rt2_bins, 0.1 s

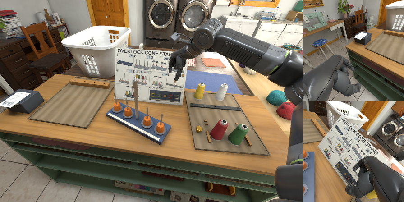R 572 -332 1038, 0 13 -99, 100 -8 -1, 32, tips 15 15 125, 15 79 125, 6 44 74, -10 40 66, -21 39 60. L 468 391 932, 24 -40 -88, -87 -50 0, 26, tips 15 -19 124, 15 -75 126, 7 -43 74, -10 -41 66, -21 -39 60. Base. Head -22 36. Camera 117 -32 1337, 69 -30 -66, -37 -93 3

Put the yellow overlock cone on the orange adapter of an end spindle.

0 130 111 122 131 128 115 170 128 128 128 128 128 128 128 128 128 128 128 128 128 128 128 128 128 128 128 128 128 185 128 128 128 128 128 128 128 128 128 128 128 128 128 128 128 128 128 128 128 128
